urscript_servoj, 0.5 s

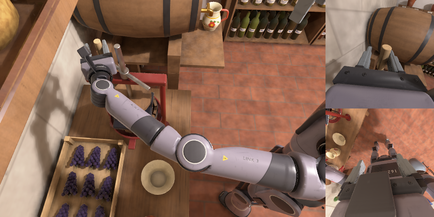R joints 156 -3 -117 60 -21 104 -125, 341 6 643, 0 0 -100, 0 -100 0, 94. L joints 87 42 -77 31 -29 38 -73, 750 423 477, 90 -42 -14, -42 -91 0, 46. Torso joints 435. Camera 215 577 987, 37 -29 -88, -65 -76 -2
servoj([2.7188, -0.0580, -2.0484, 1.0515, -0.3581, 1.8183, -2.1733]) # right
rq_move(0) # right
servoj([1.5218, 0.7282, -1.3390, 0.5448, -0.5078, 0.6611, -1.2737]) # left
rq_move(131) # left
set_torso([0.435])

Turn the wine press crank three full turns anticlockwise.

servoj([2.7162, -0.0618, -2.0489, 1.0460, -0.3585, 1.8199, -2.1741]) # right
servoj([1.5255, 0.7490, -1.3542, 0.5699, -0.5185, 0.6427, -1.2485]) # left
rq_move(210) # left
